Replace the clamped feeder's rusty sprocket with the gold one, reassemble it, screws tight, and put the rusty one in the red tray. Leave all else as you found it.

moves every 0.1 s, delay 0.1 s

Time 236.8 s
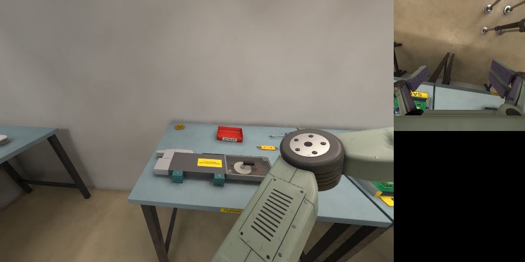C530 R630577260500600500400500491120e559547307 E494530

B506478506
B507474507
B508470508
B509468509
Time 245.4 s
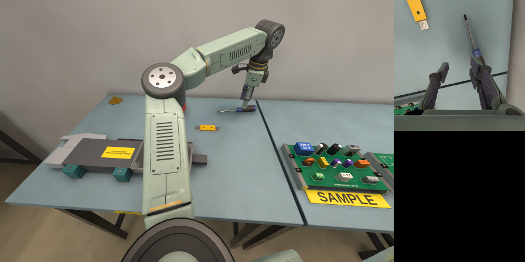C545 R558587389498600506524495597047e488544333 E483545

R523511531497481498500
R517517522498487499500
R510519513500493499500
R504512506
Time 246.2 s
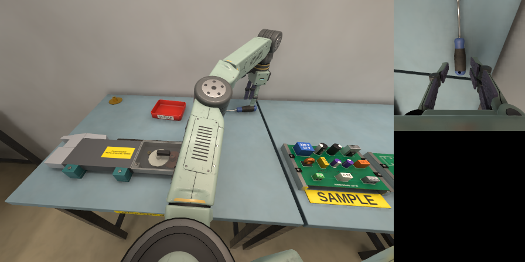C545 R569595403500600500495500600047e513553335 E483545

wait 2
R500508501500499500500
R500517502500497500500
R499523502
R499524501500499500500
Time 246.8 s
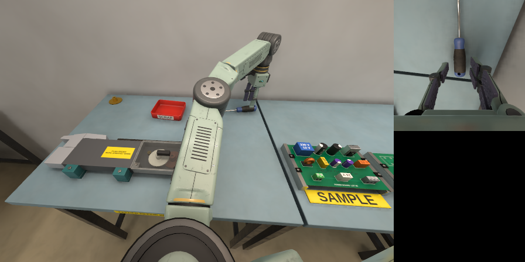C545 R569599404500600500493500600047e512554335 E483545

R499520500
R500516500
R500509500
hold
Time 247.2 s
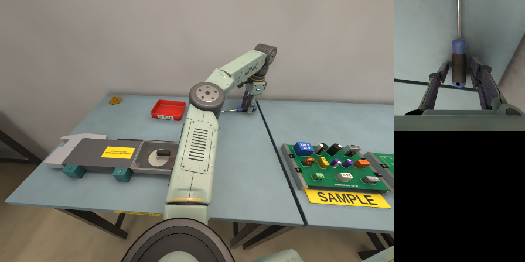C545 R569608404500600500492500600047e509558337 E483545

hold
R500500501500500500460
R500500501500500500460
R500500500500500500460
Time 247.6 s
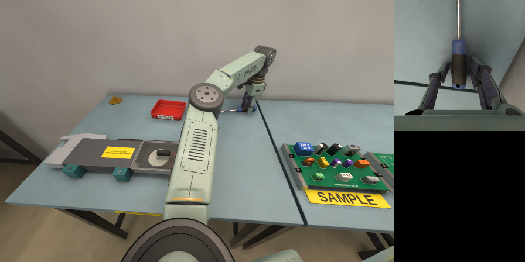C545 R569609404500600500492500600047e509558337 E483545

R500500500500500500460
R500500500500500500464
hold
hold
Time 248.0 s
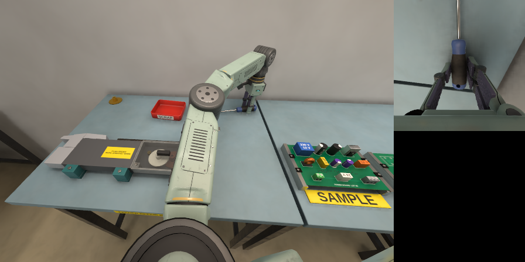C545 R569609404500600500492500600033e509558337 E483545

hold
hold
hold
R500486499
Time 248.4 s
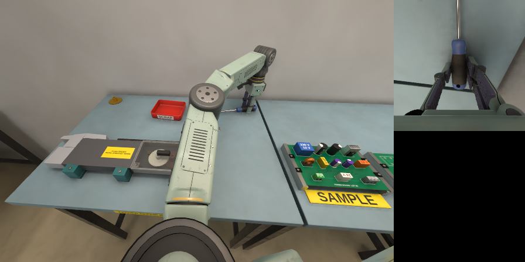C545 R569609404500600500492500600032e509558337 E483545

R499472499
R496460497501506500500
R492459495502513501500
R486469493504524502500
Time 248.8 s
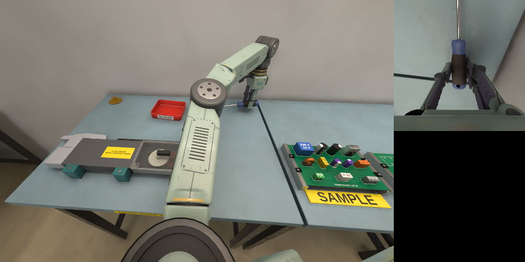C545 R568598404500600501495499600032e510553336 E483545

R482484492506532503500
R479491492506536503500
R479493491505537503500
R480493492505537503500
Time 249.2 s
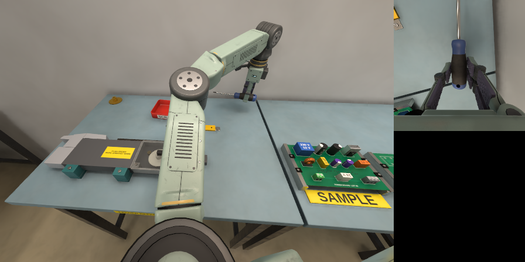C545 R561589400498600510540492591032e497546334 E483545

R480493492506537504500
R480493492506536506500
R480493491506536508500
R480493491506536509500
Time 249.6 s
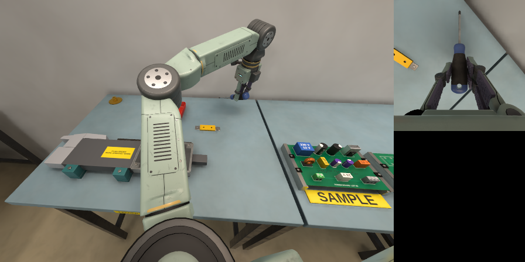C545 R551586397500598520583489554030e481544331 E483545

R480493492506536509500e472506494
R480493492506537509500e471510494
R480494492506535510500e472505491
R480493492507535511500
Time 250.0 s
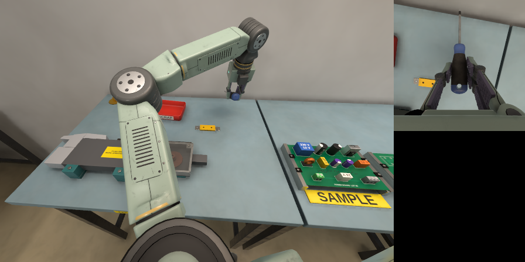C545 R543583393501596529600499501030e468545328 E483545

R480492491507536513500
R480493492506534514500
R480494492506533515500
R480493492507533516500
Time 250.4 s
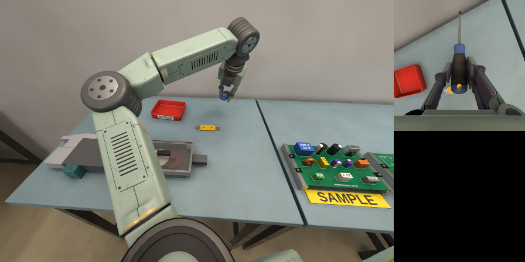C545 R534580389501592539585520451030e456544322 E483545

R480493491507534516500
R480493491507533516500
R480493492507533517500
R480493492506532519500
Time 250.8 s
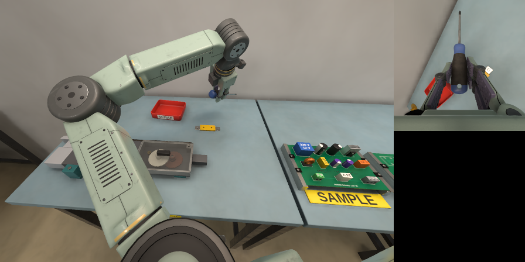C545 R525577385502587549542543421030e445544315 E483545

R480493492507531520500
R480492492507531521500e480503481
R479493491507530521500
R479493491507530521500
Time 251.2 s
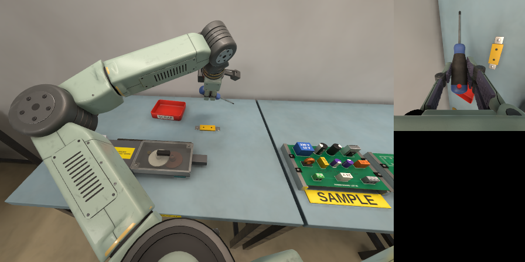C545 R516573382502582557487557419030e436544306 E483545

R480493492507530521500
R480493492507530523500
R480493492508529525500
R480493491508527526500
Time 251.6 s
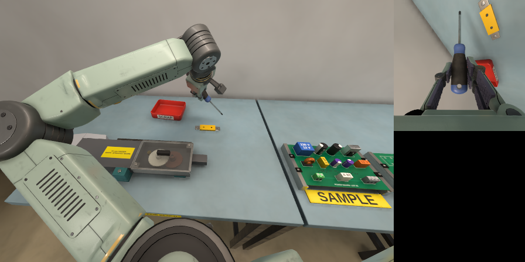C545 R507570378504576565436551443030e428546296 E483545

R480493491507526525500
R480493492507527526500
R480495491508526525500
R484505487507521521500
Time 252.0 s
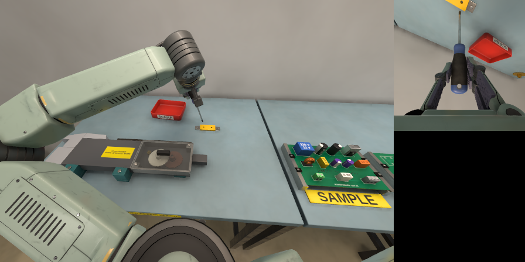C545 R498567374503569572404523482030e421547284 E483545

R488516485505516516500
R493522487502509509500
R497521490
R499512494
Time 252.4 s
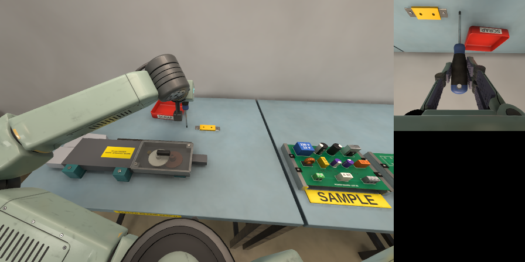C545 R492572368506564577400500507030e414553274 E483545

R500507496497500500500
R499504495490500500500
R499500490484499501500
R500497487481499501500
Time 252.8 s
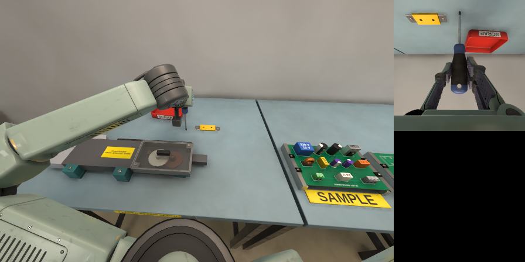C545 R492574366506565576400500508030e414554272 E483545

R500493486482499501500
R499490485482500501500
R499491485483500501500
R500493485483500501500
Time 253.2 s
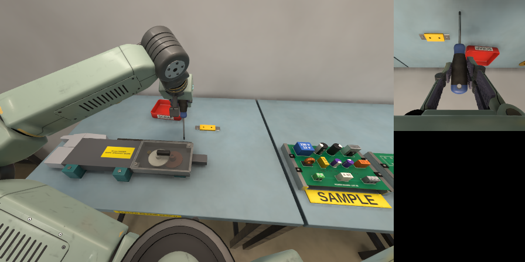C545 R491571360504583555400500507030e418545276 E483545

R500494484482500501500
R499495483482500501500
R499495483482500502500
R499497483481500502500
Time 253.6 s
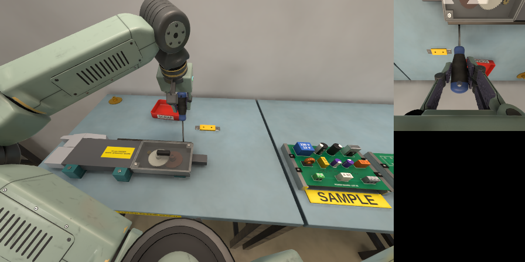C545 R491569353503594533400500507031e422539280 E483545

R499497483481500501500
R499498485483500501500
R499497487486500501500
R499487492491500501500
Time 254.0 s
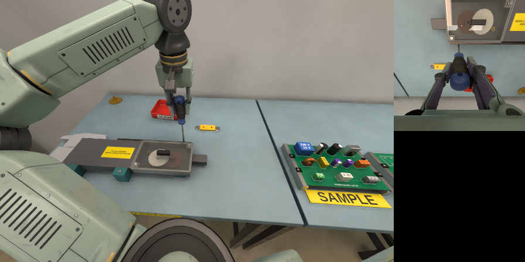C545 R490567346501600508400500508031e426536284 E483545

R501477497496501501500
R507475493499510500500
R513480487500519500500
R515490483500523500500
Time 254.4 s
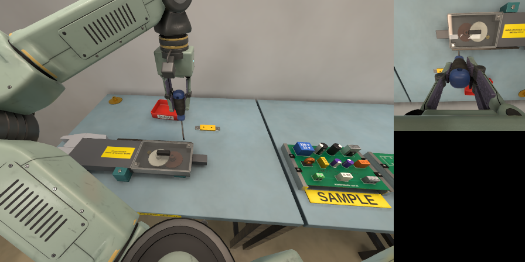C545 R491559343500600499401500514031e429532287 E483545

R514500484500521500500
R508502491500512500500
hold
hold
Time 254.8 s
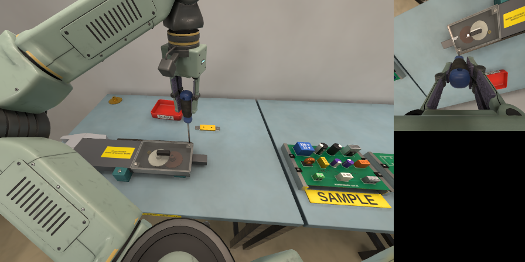C545 R497557337499600500409499541030e430534290 E483545

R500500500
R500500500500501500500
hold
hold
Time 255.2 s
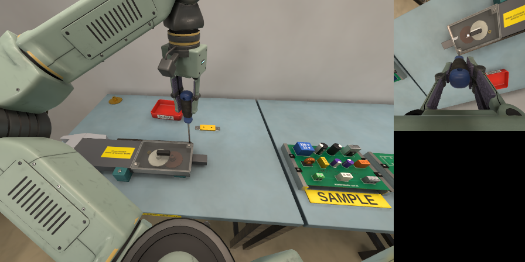C545 R497557337500600500409500542030e430535290 E483545

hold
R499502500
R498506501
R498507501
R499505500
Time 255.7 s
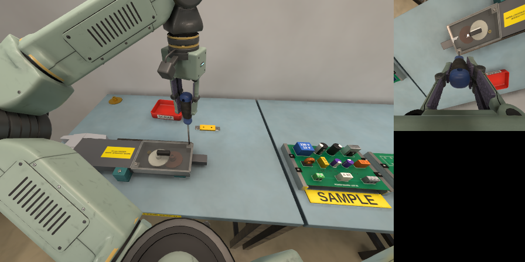C545 R496559337500600500409500542030e429536290 E483545

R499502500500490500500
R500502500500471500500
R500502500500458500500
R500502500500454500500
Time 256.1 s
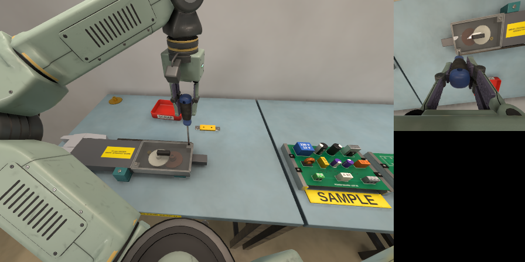C545 R496560337499600500401500515030e429534288 E483545

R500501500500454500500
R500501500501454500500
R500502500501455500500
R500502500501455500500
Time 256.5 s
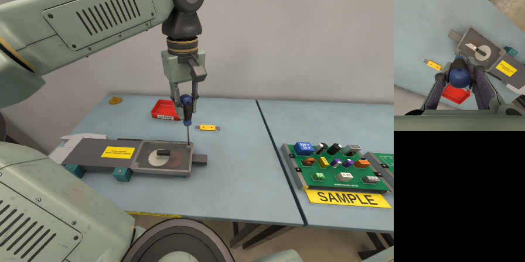C545 R496560337500600500415499447030e432524279 E483545

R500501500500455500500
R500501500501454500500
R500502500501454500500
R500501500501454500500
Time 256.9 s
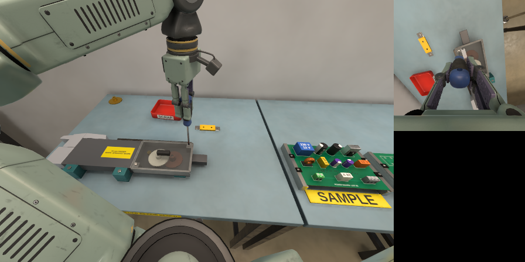C545 R496560336500600500469500405030e432522277 E483545

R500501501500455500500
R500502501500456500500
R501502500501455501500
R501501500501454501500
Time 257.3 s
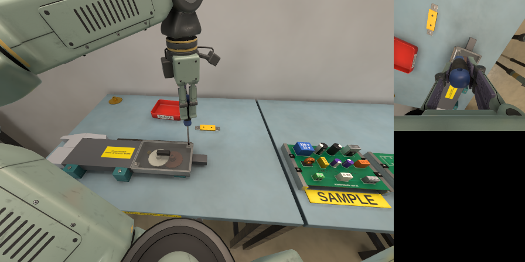C545 R496560336501600499537499407030e432523277 E483545

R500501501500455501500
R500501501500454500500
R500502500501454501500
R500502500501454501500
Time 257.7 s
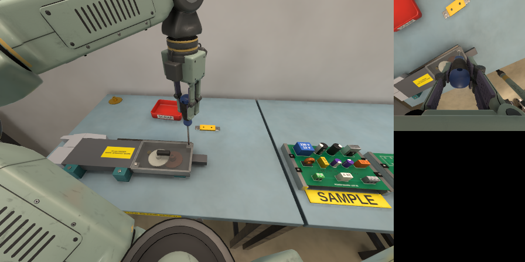C545 R496560336501600499588499453030e432523278 E483545

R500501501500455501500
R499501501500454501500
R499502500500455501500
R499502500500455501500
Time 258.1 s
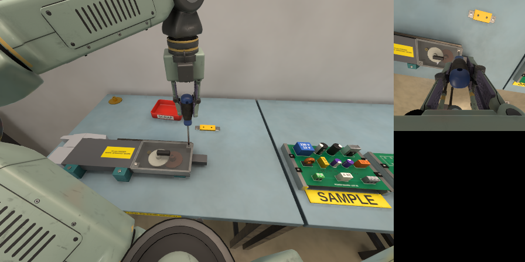C545 R496560337501600500598499521030e432523278 E483545

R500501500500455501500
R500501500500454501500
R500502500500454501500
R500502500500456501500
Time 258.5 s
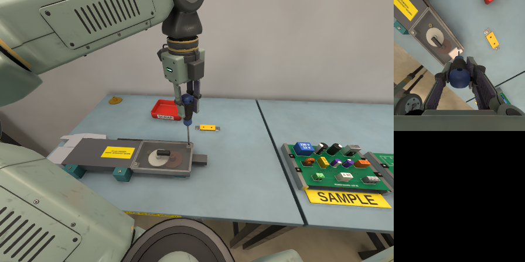C545 R497560337500600500562500578030e432523278 E483545

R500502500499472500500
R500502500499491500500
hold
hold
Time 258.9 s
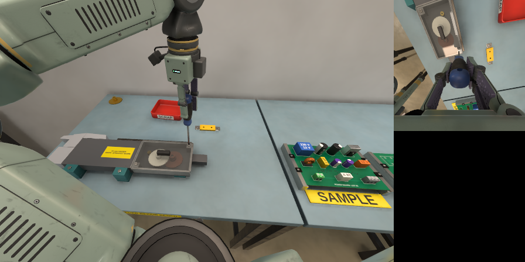C545 R497560337500600500532500595030e432523278 E483545

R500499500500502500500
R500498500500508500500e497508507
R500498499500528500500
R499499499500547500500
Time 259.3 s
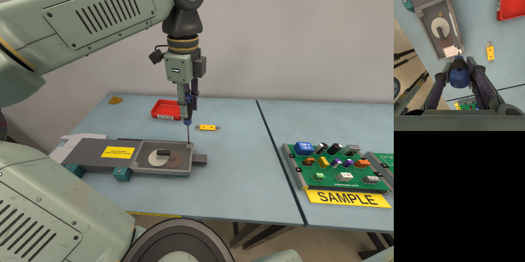C545 R497559337500600500542500591030e432524279 E483545

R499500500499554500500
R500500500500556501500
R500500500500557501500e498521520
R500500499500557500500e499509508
